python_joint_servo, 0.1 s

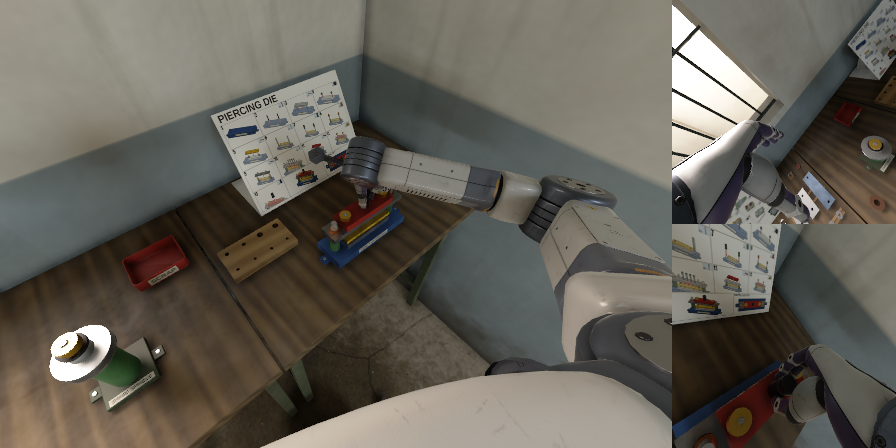R joints 56 47 -67 105 31 -96 92, 573 -272 998, 0 0 -100, 74 -67 0, 20, tips 14 29 124, 24 65 125, 6 63 125, -10 42 56, -22 42 51. L joints 0 86 57 103 92 -110 10, 357 515 1380, 0 0 -100, -100 0 0, 96, tips 15 12 123, 21 -106 124, 4 -106 125, -13 -107 122, -28 -104 102. Torso joints 811. Base. Head -20 51. Camera 121 -27 1518, 60 -22 -77, -35 -94 0
right.servo_j([0.985, 0.812, -1.169, 1.838, 0.536, -1.674, 1.610])
right.gripper.move(0.020)
right.move_thumb(0.014, 0.029, 0.124)
right.move_index(0.024, 0.065, 0.125)
right.move_middle(0.006, 0.063, 0.125)
right.move_ring(-0.010, 0.042, 0.056)
right.move_little(-0.022, 0.042, 0.051)
left.servo_j([-0.009, 1.507, 1.002, 1.797, 1.600, -1.920, 0.183])
left.gripper.move(0.096)
left.move_thumb(0.015, 0.012, 0.123)
left.move_index(0.021, -0.106, 0.124)
left.move_middle(0.004, -0.106, 0.125)
left.move_ring(-0.013, -0.107, 0.122)
left.move_little(-0.028, -0.104, 0.102)
torso.move(0.811)
base.move(0.000, 0.000, 0.000)
head.move(-0.354, 0.883)

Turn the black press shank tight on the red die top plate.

right.servo_j([0.988, 0.810, -1.169, 1.836, 0.538, -1.670, 1.602])
right.gripper.move(0.004)
right.move_thumb(0.016, 0.036, 0.122)
right.move_index(0.023, 0.061, 0.124)
right.move_middle(0.006, 0.059, 0.123)
right.move_little(-0.021, 0.041, 0.051)
left.servo_j([-0.009, 1.507, 1.002, 1.796, 1.599, -1.920, 0.182])
